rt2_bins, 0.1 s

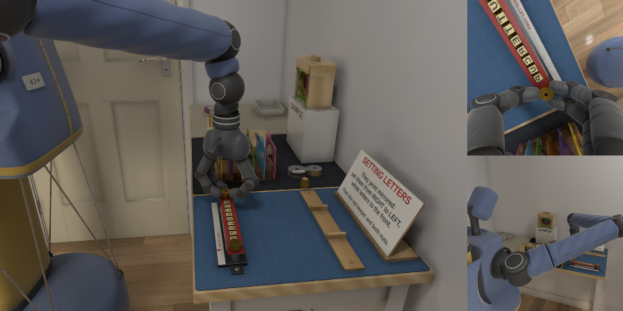R 724 -270 39, -1 -1 -100, -93 37 0, 13, tips 0 -20 159, 15 16 160, -15 15 160. Base. Camera 792 -1012 481, -6 91 -41, 100 7 0

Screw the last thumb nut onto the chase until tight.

0 128 128 128 128 128 91 255 128 128 128 128 128 128 128 128 128 128 128 128
